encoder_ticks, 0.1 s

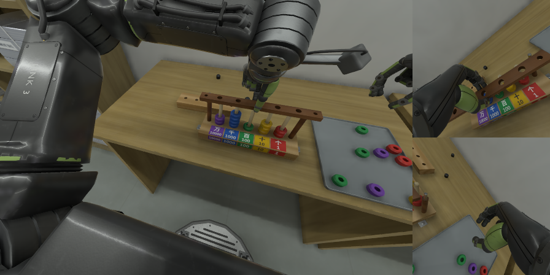R joints 95 63 -64 93 90 -83 6, 515 -321 1000, 3 0 -100, 90 43 3, 32, tips 15 24 124, 24 70 125, 6 70 125, -10 40 66, -22 39 59. L joints 119 16 -91 110 76 -90 94, 439 -21 975, 8 0 -100, -100 -1 -8, 23, tips 15 -27 125, 24 -65 126, 7 -65 126, -10 -42 56, -22 -42 51. Torso joints 261. Base. Camera 94 20 1224, 60 18 -78, 29 -96 0
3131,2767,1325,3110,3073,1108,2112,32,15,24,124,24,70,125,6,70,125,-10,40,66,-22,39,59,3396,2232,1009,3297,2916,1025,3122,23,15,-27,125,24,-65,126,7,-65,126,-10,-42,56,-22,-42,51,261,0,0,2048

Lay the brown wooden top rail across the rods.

3132,2766,1326,3110,3073,1107,2112,32,15,23,124,24,70,125,6,70,125,-10,40,67,-21,39,59,3390,2232,1010,3231,2906,1045,3056,8,16,-42,121,23,-59,124,6,-58,123,-10,-42,56,-21,-42,51,261,0,0,2048
